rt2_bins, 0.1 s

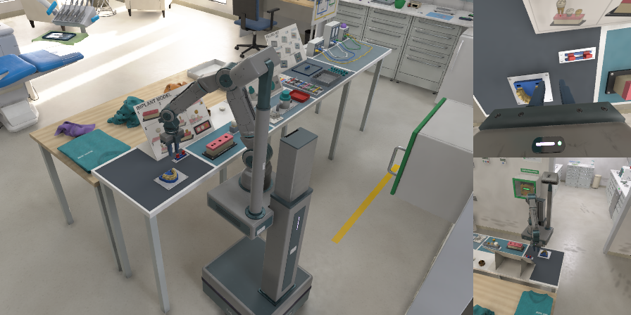R 434 197 96, 0 0 -100, 5 -100 0, 28. Base. Camera -815 1037 1179, 56 -57 -60, -70 -71 3

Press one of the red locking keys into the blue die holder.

0 137 118 123 127 128 130 190 128 128 128
